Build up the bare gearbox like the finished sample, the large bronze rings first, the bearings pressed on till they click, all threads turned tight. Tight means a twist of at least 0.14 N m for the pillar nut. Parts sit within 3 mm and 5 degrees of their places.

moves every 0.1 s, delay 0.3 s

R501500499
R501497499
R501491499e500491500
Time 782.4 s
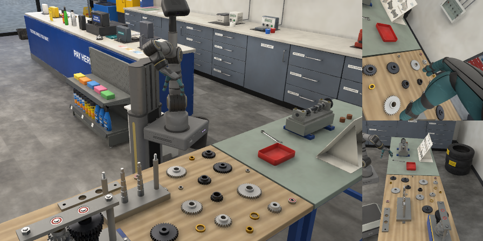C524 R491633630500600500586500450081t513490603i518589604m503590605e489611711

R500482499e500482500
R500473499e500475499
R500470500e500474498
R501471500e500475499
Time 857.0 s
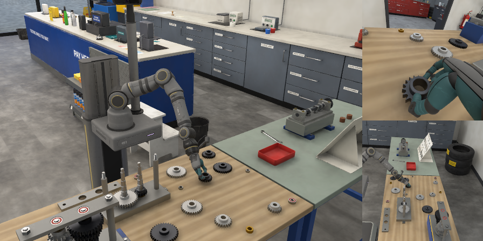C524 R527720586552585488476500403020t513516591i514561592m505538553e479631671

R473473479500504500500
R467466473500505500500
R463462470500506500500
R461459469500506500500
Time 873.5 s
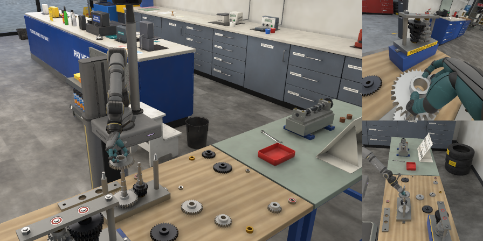C524 R443672540545585472447501415020t517516592i517560593m505538553e426598646

R500503499
R500509499
R500514499500501500500
R499521499
R500526500
R499531500
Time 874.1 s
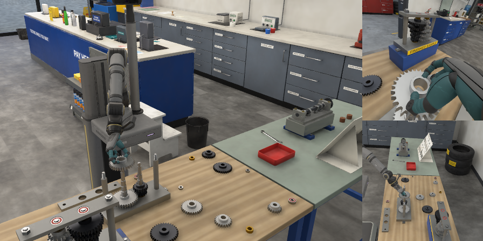C524 R443673540545585472447501415020t517516592i517560593m505538553e427599645

R499534501t501521491
R499536501
R499536501
R500533501
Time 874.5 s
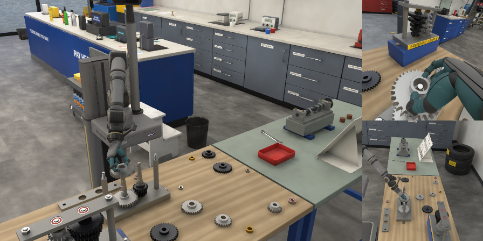C524 R443683539545585472446501416020t517516592i517560593m505538553e429601641

R500527501
R500520501
R499514501
R499509500
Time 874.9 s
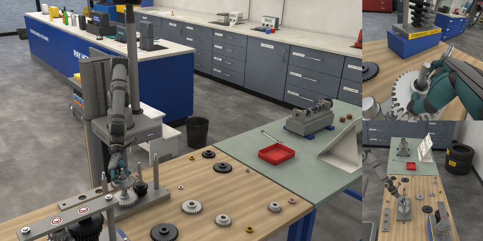C524 R443696539545585472446501416020t516516592i517560593m505538553e431606634

R499504500
R500503501
hold
hold
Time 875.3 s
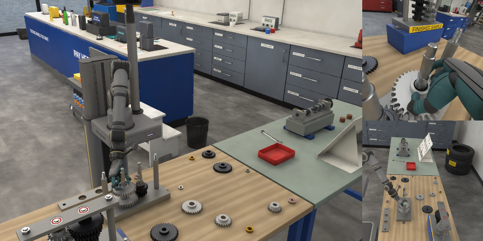C524 R443703539545585472446500416020t516516591i517560593m505538553e432609631

hold
R500498501500501500500
R500499501500502500500
R500500501500504500500
R500502501500504500500
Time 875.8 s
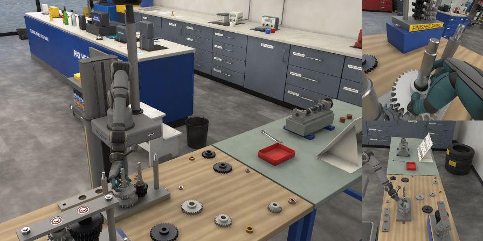C524 R443704539545585472446501416020t516516591i517560593m505538553e432610630

R499504501500504500500
R499506501
R500506501
R499505501500501500500
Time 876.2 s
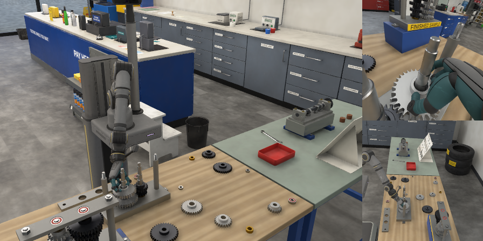C524 R443705539544585470443501418020t515516591i517560593m505538553e435610631

R499503501
R499501501
hold
hold
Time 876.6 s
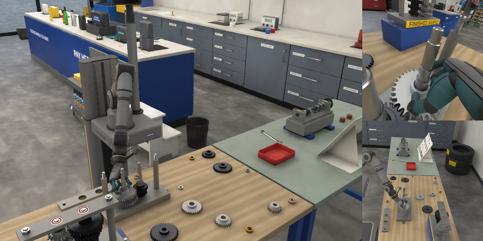C524 R443708539543585469441501419020t516516591i517560593m505538553e437612630

R500501501t502511497i499488495
Rt499500500i500499500
Rt500499500i500501500
Rt500498500i501502500
Rt500497500i501502500
Rt499497500i500502500
Rt498493500i499508499m500499503
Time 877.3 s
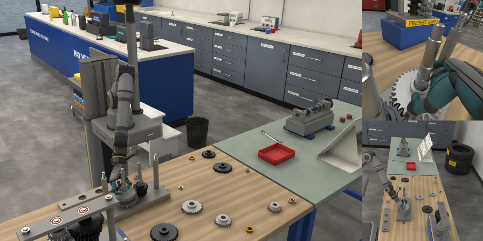C524 R443708539543585469441500419022t516515592i517562593m505538553e438612629

Rt498496499i497507498m500500505
Ri497505498m500500505
Rt498499499i497501499m500500505
R499498501i498499500m500500502
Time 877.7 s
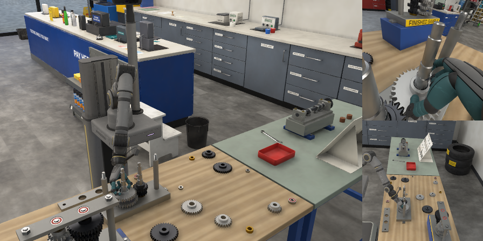C524 R443708539543585469441501419029t515511592i517567593m505537554e438612629

R497495502t499500500m500500503
R493487504m500499504
R488477508
R482464513t500502500
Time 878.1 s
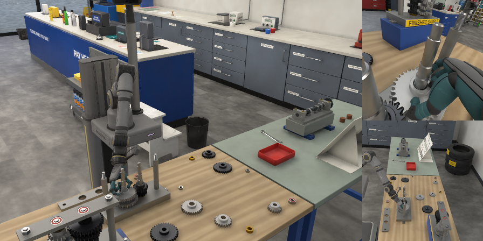C524 R443708540543585469441501419031t513509591i514569591m505537559e438612629

R478455517t500506500i500494499m500500499
R481453520500499500500t501502500i500498500m500501500
R490457523500497500500t501506499i501494499m500500499
R507467527500495500500t501500500i500501501
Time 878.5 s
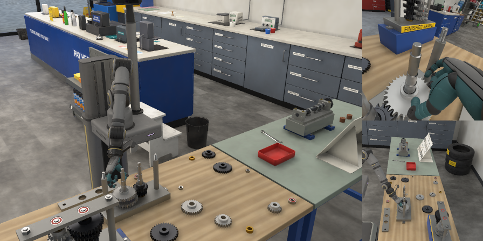C524 R438699543543585469441500419030t513510591i513569591m505536563e434607634

R524478530500492500500t500499500i500501500
R540488533501490500500
R549494535501489500500m500500501
R554497536501488500500
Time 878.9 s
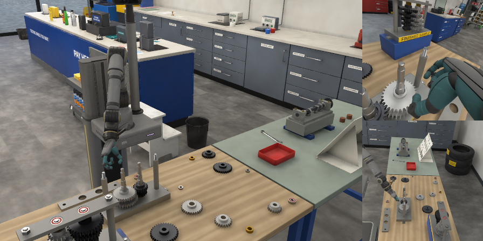C524 R436685552544584470444500417023t513514591i514565591m505536562e426597648

R555498536500488500500
R556498536500487500500
R556498536500487500500
R556498537500487500500
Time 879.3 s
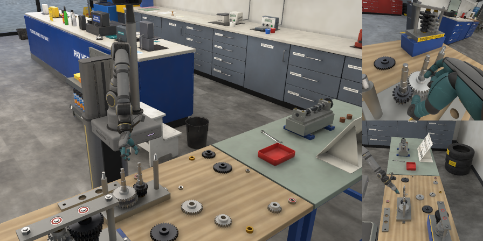C524 R453682565548585477456500410026t513512591i513566591m505536563e429594658

R556498537500488500500
R556498537500488500500
R555498536500488500500
R555498536500487500500
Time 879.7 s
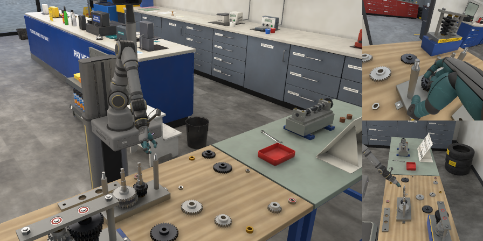C524 R473682578551585484470500405026t513512591i513566591m505536563e433594667

R554498536501487500500
R552501537501488499500
R548507539501488499500
R542515541500489500500
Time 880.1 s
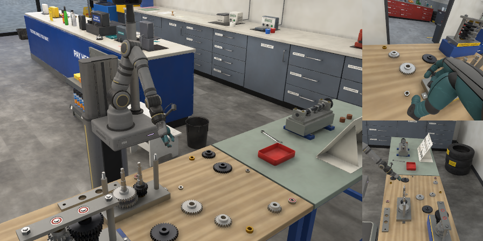C524 R493681592552585492485500401026t513512591i513566591m505536563e439595675

R535523543500490500500
R530530545500490500500
R526534547500490499500
R525536548500490499500
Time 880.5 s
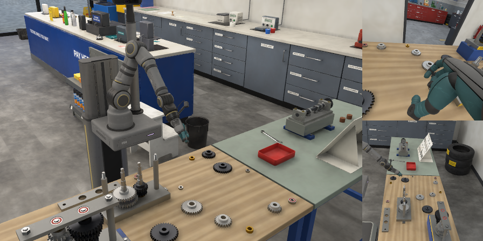C524 R510685607553585500499500400026t513512591i513566591m505536563e444597680

R524536548501491500500
R523535546501491500500
R522533543501492500500
R519527536500493500500
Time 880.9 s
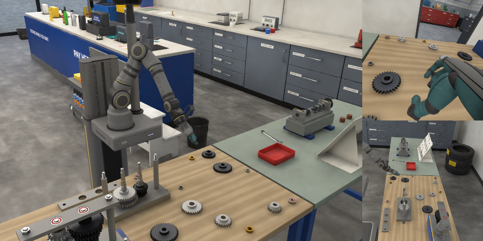C524 R520697624553585505511499401026t513512591i513566591m505536563e450601683

R514520527500494500500
R508512516
R503506507
hold
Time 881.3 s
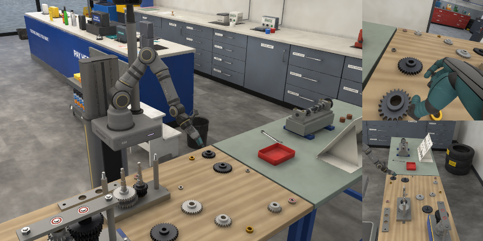C524 R528708639552585511520500402026t513512591i513566591m505536563e458607688

hold
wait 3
R499499498
hold
hold
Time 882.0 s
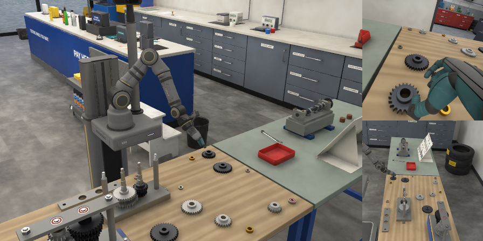C524 R529711643552585512523500403026t513512591i513566591m505536563e460609690

hold
R502503499
R504508500
R507515502501499500500
R510520503
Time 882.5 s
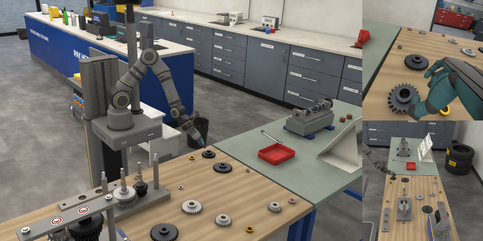C524 R529711642552585512523500403026t513512591i513566591m505536563e460609689

R511522503
R512522503
R510518503
R508515502
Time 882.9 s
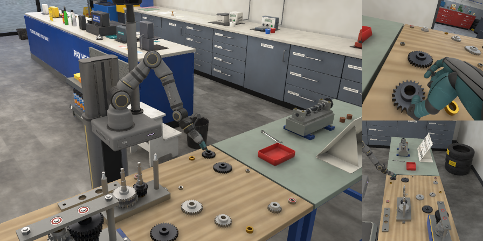C524 R532716643551585513523501403026t513512591i513566591m505536563e464612689

R506510501
R504507500
hold
hold
